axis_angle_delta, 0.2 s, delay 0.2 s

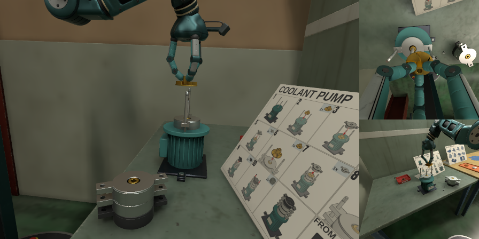R 589 -7 276, 0 0 -100, -63 -77 0, 14, tips 0 -15 152, 14 8 152, -13 7 152. Base. Camera 580 -582 287, -1 97 -23, 100 2 5

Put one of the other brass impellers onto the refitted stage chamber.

position: 0.7 1.9 0.1; rotation: 0.01 -0.09 1.00 5.1; gripper: 0.0; thumb: 0.0 1.2 -0.6; index: -1.3 -0.7 -0.7; middle: 1.6 -0.7 -0.9
base: 0.0 0.0 0.0
